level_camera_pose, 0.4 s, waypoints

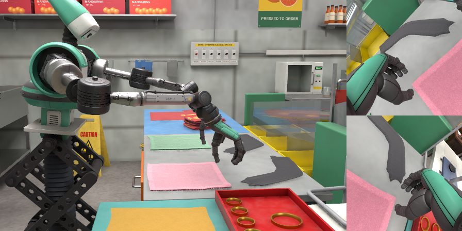R 173 348 1157, -7 100 -3, 99 7 9, 40, tips 15 20 124, 21 74 125, 4 75 126, -13 75 121, -27 77 109. L 149 345 1384, -6 100 0, -99 -6 12, 40, tips 15 -19 124, 21 -74 125, 4 -74 125, -13 -75 121, -28 -77 109. Base. Camera 1240, 0 17 99, 100 0 0
R543587539493600497599507509040t500500500i500500500m500500500r500500500l500500500 L537586596494600500401494512040t500500500i500500500m500500500r500500500l500500500 B500500500

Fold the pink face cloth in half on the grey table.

R543607538492600498599508509040m500500499 L538606595493600501401493515040i500499500l501501501
